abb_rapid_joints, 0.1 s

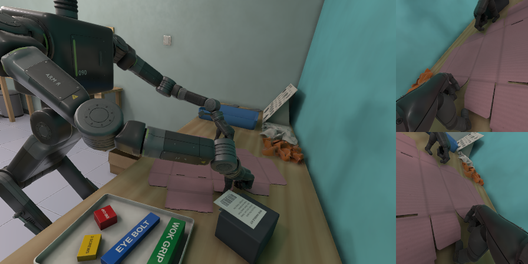R joints 62 9 -55 36 81 -49 -50, 649 -55 4, 6 8 -100, 55 83 10, 29, tips 15 16 107, 16 77 107, 6 44 74, -10 40 66, -21 39 60. L joints 45 44 -49 73 73 -43 -22, 583 282 3, 8 -5 -100, -83 55 -10, 29, tips 15 -16 107, 16 -77 107, 6 -43 75, -10 -40 66, -22 -39 59. Torso joints 301. Base. Camera 595 -620 423, -15 92 -37, 97 21 12
T_ROB_R: MoveAbsJ [61.9,8.9,-55.4,36.0,81.2,-48.9,-49.8], vmax, fine, tool0;
T_ROB_R: g_MoveTo 29.3;
T_ROB_R: Set_thumb [14.7,15.9,106.9];
T_ROB_R: Set_index [16.2,76.7,107.3];
T_ROB_R: Set_middle [6.4,43.6,74.1];
T_ROB_R: Set_ring [-9.7,40.1,66.1];
T_ROB_R: Set_little [-21.4,39.2,59.9];
T_ROB_L: MoveAbsJ [45.0,44.1,-49.5,72.8,73.5,-43.5,-22.4], vmax, fine, tool0;
T_ROB_L: g_MoveTo 29.2;
T_ROB_L: Set_thumb [15.0,-15.9,107.1];
T_ROB_L: Set_index [16.2,-76.7,107.4];
T_ROB_L: Set_middle [6.0,-43.4,74.7];
T_ROB_L: Set_ring [-9.7,-40.2,66.4];
T_ROB_L: Set_little [-21.5,-38.7,59.3];
Set_torso [301.3];
Set_base [0.0,0.0,0.0];

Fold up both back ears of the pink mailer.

T_ROB_R: MoveAbsJ [62.5,10.5,-56.4,42.0,79.0,-50.0,-43.5], vmax, fine, tool0;
T_ROB_R: g_MoveTo 27.9;
T_ROB_R: Set_thumb [17.2,16.5,106.3];
T_ROB_R: Set_index [16.2,76.9,107.4];
T_ROB_R: Set_middle [6.3,44.1,74.4];
T_ROB_R: Set_ring [-9.7,40.1,66.6];
T_ROB_R: Set_little [-21.2,39.2,60.4];
T_ROB_L: MoveAbsJ [46.5,44.7,-49.4,76.2,71.4,-45.6,-18.0], vmax, fine, tool0;
T_ROB_L: g_MoveTo 28.2;
T_ROB_L: Set_thumb [17.8,-16.4,106.4];
T_ROB_L: Set_index [16.2,-76.9,107.4];
T_ROB_L: Set_middle [6.0,-43.5,74.8];
T_ROB_L: Set_ring [-9.7,-40.2,66.5];
T_ROB_L: Set_little [-21.4,-38.7,59.1];
Set_base [-0.1,0.2,0.0];
